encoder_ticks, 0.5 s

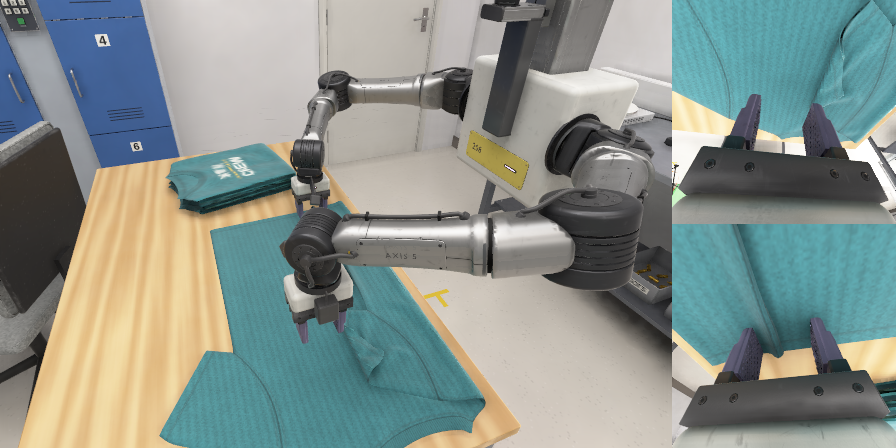R joints 83 45 -98 106 82 -79 -27, 498 -206 22, 0 0 -100, 100 0 0, 56. L joints 101 37 -111 76 103 -79 -53, 630 268 121, 0 0 -100, -100 0 0, 49. Torso joints 220. Base. Camera 753 667 622, -29 -76 -58, -94 35 0
2998,2556,931,3259,2982,1147,1737,56,3201,2464,790,2910,3215,1146,1440,49,220,0,0,2048

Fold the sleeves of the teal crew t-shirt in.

3009,2515,927,3159,3007,1154,1676,56,3200,2464,789,2911,3215,1146,1440,49,220,0,0,2048
